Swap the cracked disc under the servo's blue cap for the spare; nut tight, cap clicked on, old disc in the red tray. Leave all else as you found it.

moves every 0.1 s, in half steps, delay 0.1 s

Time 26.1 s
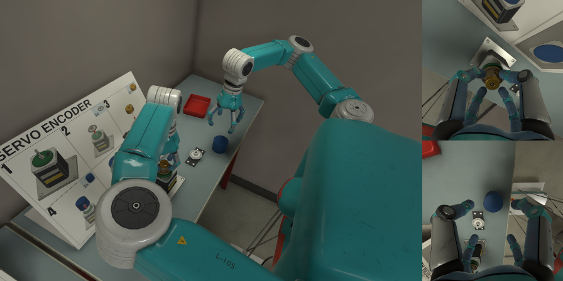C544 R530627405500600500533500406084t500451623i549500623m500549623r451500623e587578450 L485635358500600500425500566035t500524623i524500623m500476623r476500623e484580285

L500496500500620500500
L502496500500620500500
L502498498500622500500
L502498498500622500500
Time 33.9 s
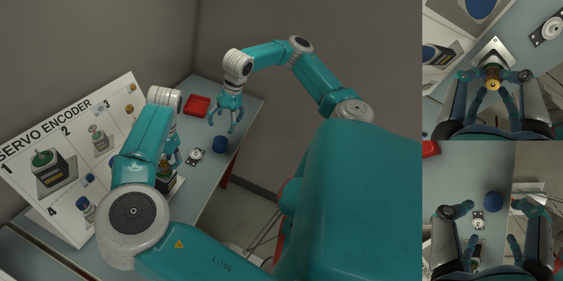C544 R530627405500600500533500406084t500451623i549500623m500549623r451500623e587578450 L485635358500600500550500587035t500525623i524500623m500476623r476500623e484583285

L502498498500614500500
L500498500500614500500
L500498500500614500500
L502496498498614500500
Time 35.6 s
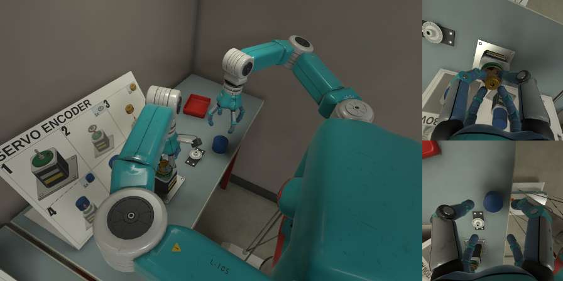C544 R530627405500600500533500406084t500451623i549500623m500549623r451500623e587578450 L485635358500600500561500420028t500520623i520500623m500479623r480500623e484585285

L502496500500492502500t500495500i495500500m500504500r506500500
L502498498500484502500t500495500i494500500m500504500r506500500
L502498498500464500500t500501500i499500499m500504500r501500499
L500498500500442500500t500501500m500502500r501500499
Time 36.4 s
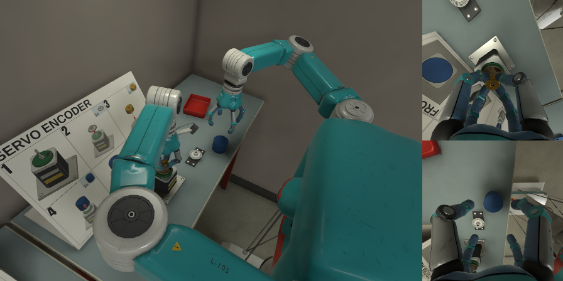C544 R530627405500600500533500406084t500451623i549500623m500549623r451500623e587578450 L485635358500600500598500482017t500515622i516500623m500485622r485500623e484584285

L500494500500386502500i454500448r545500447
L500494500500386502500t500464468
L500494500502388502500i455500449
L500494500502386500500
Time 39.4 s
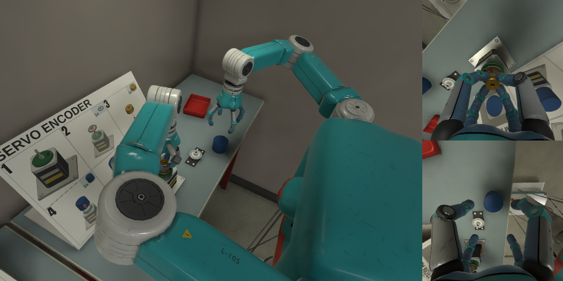C544 R530627405500600500533500406084t500451623i549500623m500549623r451500623e587578450 L485635358500600500467500406020t500517623i517500623m500483623r484500624e485576285

L502496498500532500500t500503499i503500499m500497499r497500499
L502496498500552500500t500506500i506500499m500494500r492500499
L502498500500578500500t500505501i505500500m500493501r493500500
L502498500500600500500m500496501
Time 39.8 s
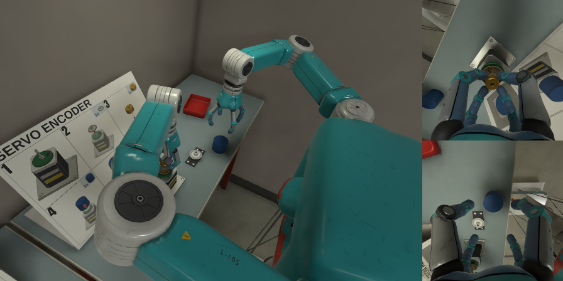C544 R530627405500600500533500406084t500451623i549500623m500549623r451500623e587578450 L485634358500600500434500425032t500523622i522500622m500478622r478500622e485577285

L502498498500612500500i502500501r498500501
L502498498500614500500
L502498500500614500500
L502498500500614500500
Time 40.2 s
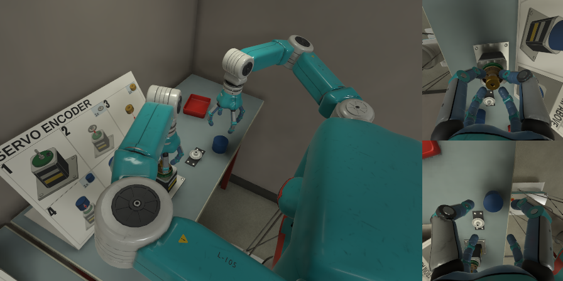C544 R530627405500600500533500406084t500451623i549500623m500549623r451500623e587578450 L485634358500600500400500499034t500524623i524500623m500476623r475500623e484579285

L502496498500614500500
L502496498500614500500
L502498500500614500500
L502498500500614502500
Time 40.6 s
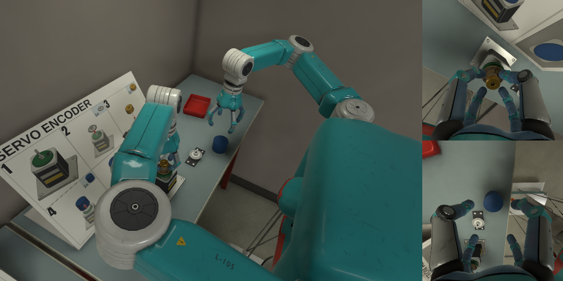C544 R530627405500600500533500406084t500451623i549500623m500549623r451500623e587578450 L485634358501600500432500574034t500524623i524500623m500476623r475500623e484581285

L502496498500614502500
L502496498500614500500
L500498498500614500500
L500498500500612500500
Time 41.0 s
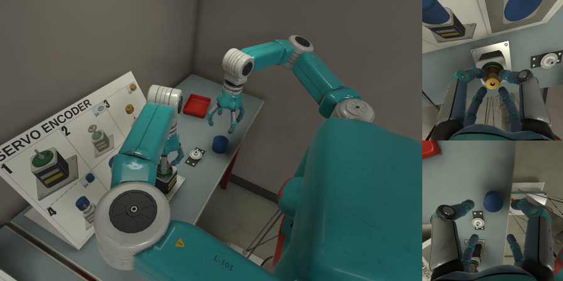C544 R530627405500600500533500406084t500451623i549500623m500549623r451500623e587578450 L485634358500600500499500600034t500524623i524500623m500476623r475500623e484581285

L502496500500614500500
L502496500500614500500
L502498498498614500500
L502498498498614500500
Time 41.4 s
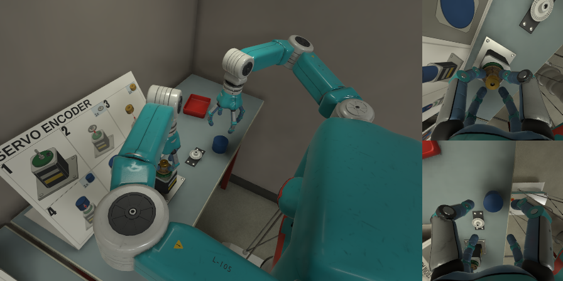C544 R530627405500600500533500406084t500451623i549500623m500549623r451500623e587578450 L485634358500600500581500559034t500524623i524500623m500476623r475500623e484583285

L502498500500614500500
L502496500500614500500
L502496500500614500500
L502498500500614500500
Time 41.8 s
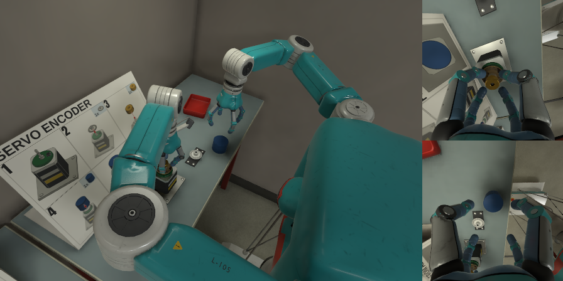C544 R530627405500600500533500406084t500451623i549500623m500549623r451500623e587578450 L485634358500600500598500479034t500524623i524500623m500476623r475500623e484584285

L500498498500614500500
L500498498498606500500
L502496498498568500500
L504496500500526500500
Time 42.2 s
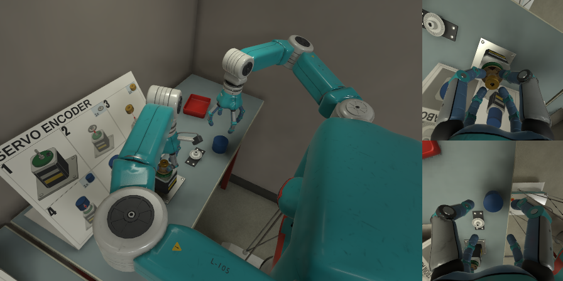C544 R530627405500600500533500406084t500451623i549500623m500549623r451500623e587578450 L485634358500600500563500423034t500524623i524500623m500476623r475500623e484584285

L502496500
hold
Lt500497501i496500500m500503501r505500500
L502498498500498500500t500496501i495500500m500504501r506500500
Lt500496500i495500500m500505500
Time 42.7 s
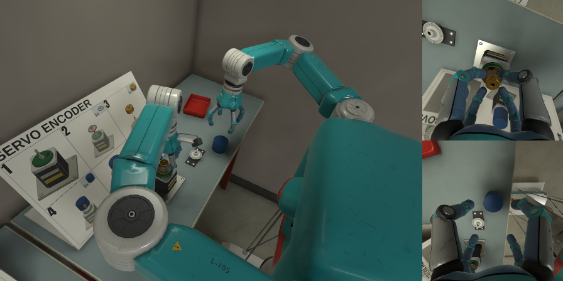C544 R530627405500600500533500406084t500451623i549500623m500549623r451500623e587578450 L485634358500600500560500420032t500523623i523500623m500477623r477500624e484584285

L500498500500496500500t500494500i495500500m500506500r506500500
L500498500500494500500t500494500i495500500m500506500r506500500
L502496500500492500500t500495500i495500500m500506500r506500500
L502496498500484500500t500500499m500506499r501500499
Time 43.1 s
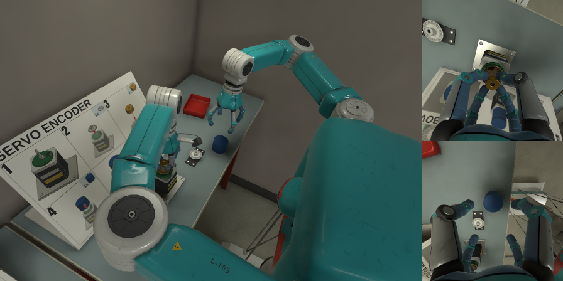C544 R530627405500600500533500406084t500451623i549500623m500549623r451500623e587578450 L485635358500600500562500422022t500517624i518500624m500482624r483500624e484584285

L502498500500464500500t500484491i478500487m500523486r523500486
L502498500500442500500t500470478i461500466m500539465r540500465
L502496498500418500500t500462466i455500447m500545446r546500446
L502494498502398500500i456500449m500544448r545500447
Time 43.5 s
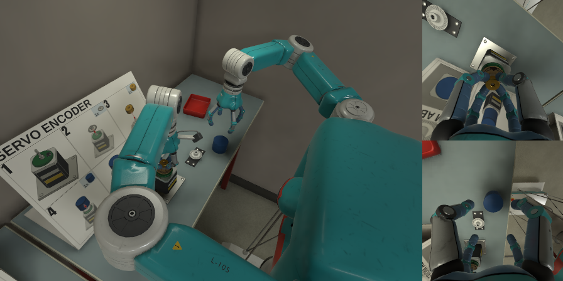C544 R530627405500600500533500406084t500451623i549500623m500549623r451500623e587578450 L485635358500600500584499446017t500515623i515500622m500485623r485500623e484584285

L502494498502390502500t500464467i456500450r545500448
L502494498500388502500m500544449
L500494500500386500500t500465468
L500494500500386500500
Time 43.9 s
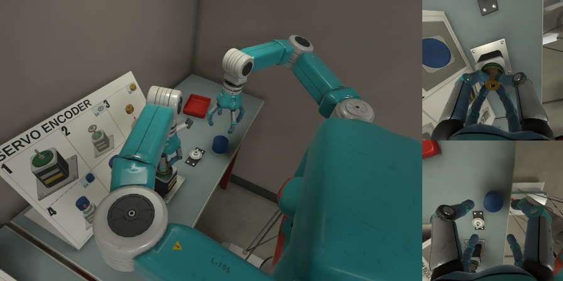C544 R530627405500600500533500406084t500451623i549500623m500549623r451500623e587578450 L485635358500600500597500524016t500515622i515500622m500485622r485500622e484584285

L500494498500386500500
L500494498500388502500
L500494498502386502500
L500494498502388502500
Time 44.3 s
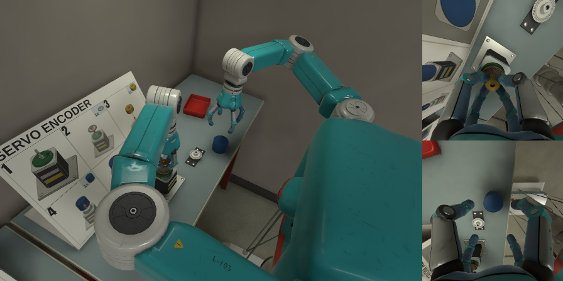C544 R530627405500600500533500406084t500451623i549500623m500549623r451500623e587578450 L485635358500600500556500583016t500515622i515500622m500485622r485500622e484583285

L500494498500386500500
L500494498500386500500
L500494498500386502500
L500492498500388502500
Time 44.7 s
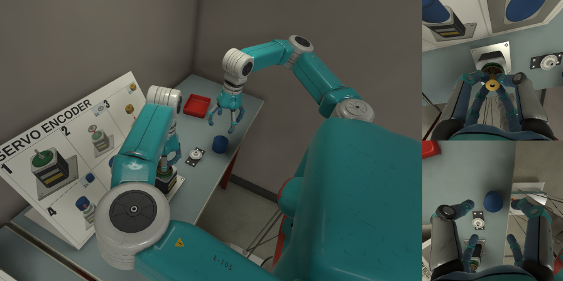C544 R530627405500600500533500406084t500451623i549500623m500549623r451500623e587578450 L485635358500600500467500594016t500515622i515500622m500485622r485500622e484581285

L500492498500388500500
L500494498500386500500
L502492498500386502500
L502492498500388502500
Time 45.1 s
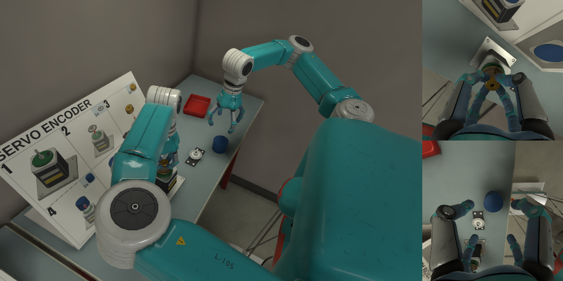C544 R530627405500600500533500406084t500451623i549500623m500549623r451500623e587578450 L485635358500600500408500538016t500515622i515500622m500485623r485500622e484580285

L502492498500388500500
L502492498500388500500
L502492498500386500500
L502492498500386502500
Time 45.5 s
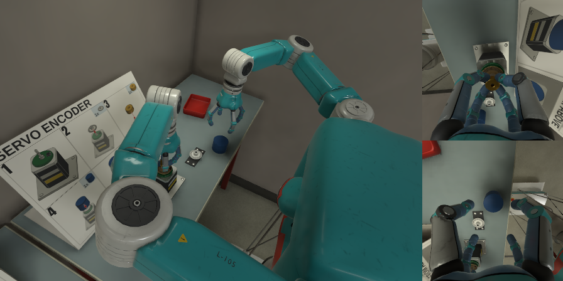C544 R530627405500600500533500406084t500451623i549500623m500549623r451500623e587578450 L485635358500600500409500458016t500515622i515500622m500485623r485500622e484578285

L502492498500386502500
L502492498500394500500
L502492498500432500500
hold
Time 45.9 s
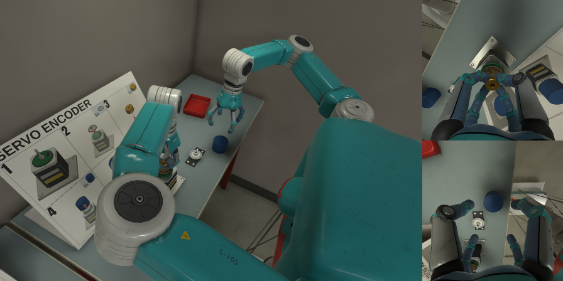C544 R530627405500600500533500406084t500451623i549500623m500549623r451500623e587578450 L485635358500600500465500406016t500515622i515500622m500485623r485500622e485576285

hold
hold
L502492498500502500500t500479487i471500480m500530479r530500479
L502492500500504500500t500499500i499500500m500501500r501500500
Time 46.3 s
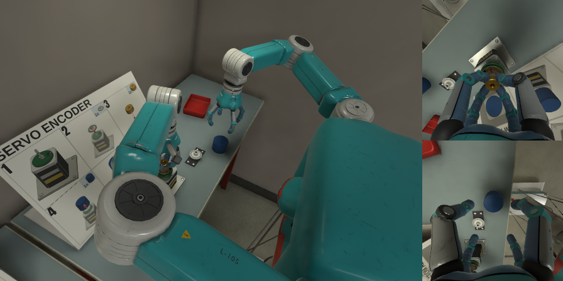C544 R530627405500600500533500406084t500451623i549500623m500549623r451500623e587578450 L485635358500600500468500405017t500515622i515500622m500485623r485500623e485576285

L502494498500508500500t500501500i501500500m500499500r499500500
L502494498500516500500t500502500i502500500m500498500r498500500
L502496498500532500500t500503499i502500499m500498499r498500499
L502498500500552500500t500506499i506500499m500494499r494500499
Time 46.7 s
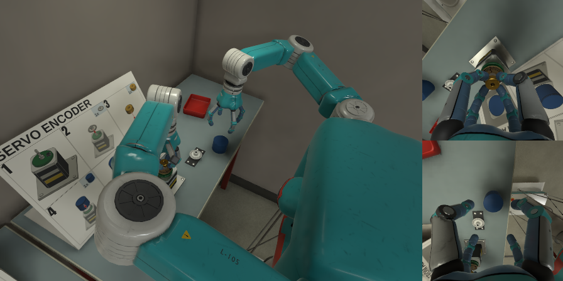C544 R530627405500600500533500406084t500451623i549500623m500549623r451500623e587578450 L485634358500600500456500410023t500518623i518500623m500482623r482500623e485576285

L502498500500580500500t500507500i506500500m500493500r493500500
L500498498500606500500t500504500m500495500
L500498498500618500500t500502501r497500501
L502498498500620500500r499500500
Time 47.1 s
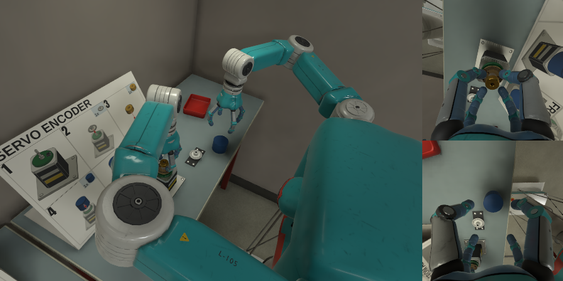C544 R530627405500600500533500406084t500451623i549500623m500549623r451500623e587578450 L485634358500600500408500461035t500524623i524500623m500476623r476500623e484578285

L502498500500622500500
L502498500500622500500
L502498498500620500500
L502496498500622500500
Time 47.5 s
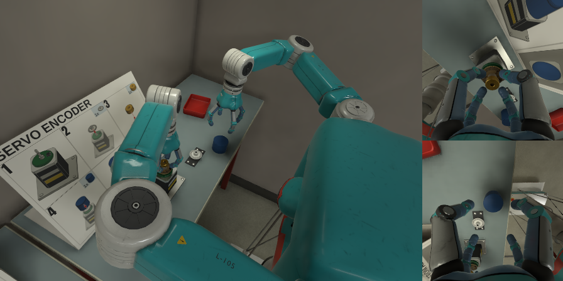C544 R530627405500600500533500406084t500451623i549500623m500549623r451500623e587578450 L485634358500600500407500537035t500524623i524500623m500476623r476500623e484580285

L502496500500622500500
L502496500500620500500
L502498498500620500500
L502498498500622500500
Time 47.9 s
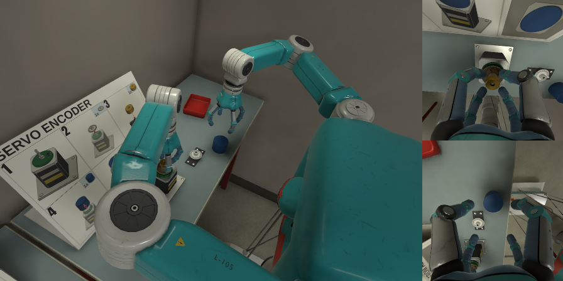C544 R530627405500600500533500406084t500451623i549500623m500549623r451500623e587578450 L485634358500600500470500596035t500524623i524500623m500476623r476500623e484581285

L502498500500622500500
L502496500500620500500
L502496498500622500500
L502496498500622500500
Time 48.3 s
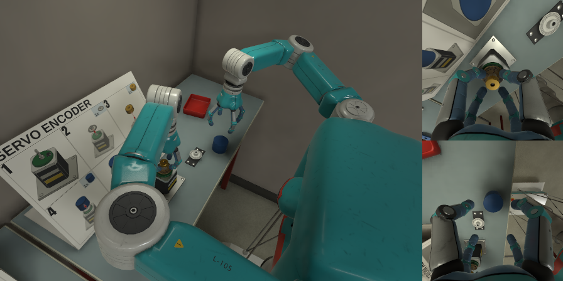C544 R530627405500600500533500406084t500451623i549500623m500549623r451500623e587578450 L485634358500600500565500576035t500524623i524500623m500476623r476500623e484583285

L500498500500620500500
L500498500500620500500
L502498500500620500500
L502496498500622500500
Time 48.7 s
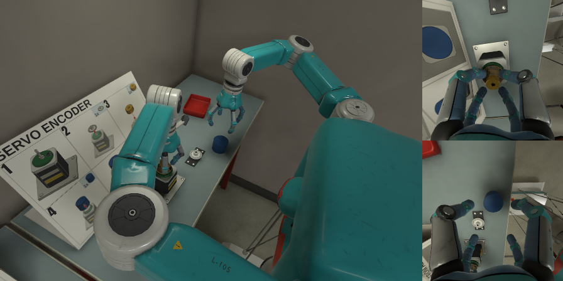C544 R530627405500600500533500406084t500451623i549500623m500549623r451500623e587578450 L485634358500600500600500497035t500524623i524500623m500476623r476500623e484584285

L502496498500622500500
L500498498500620500500
L502498500498620500500
L502496500498612500500
